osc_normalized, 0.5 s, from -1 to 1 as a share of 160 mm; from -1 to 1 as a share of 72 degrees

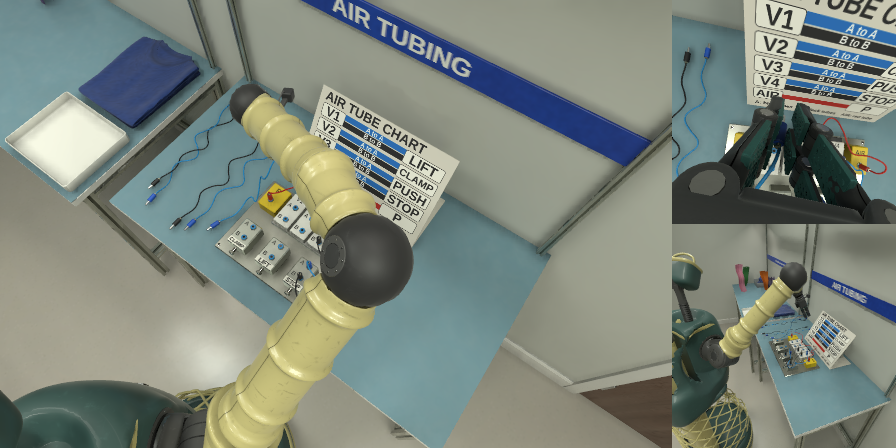R 756 -357 283, 29 -33 -90, -70 -71 3, 12. Base. Camera 90 -446 1191, 43 0 -90, -1 -100 0

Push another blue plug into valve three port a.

[-0.641, -0.366, -0.095, 0.298, 0.257, -0.254, 1.00, 0.000, 0.000, 0.000]
